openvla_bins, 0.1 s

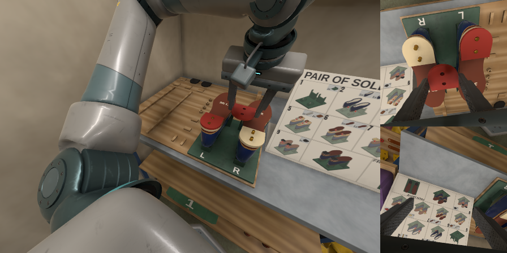R 406 89 129, 14 24 96, -97 -18 19, 128. L 157 -52 367, 19 42 89, -88 -34 35, 64. Base. Camera 413, 0 -72 -69

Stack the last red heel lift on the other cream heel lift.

128 128 128 128 128 128 255 130 137 121 128 128 128 117 128 128 128
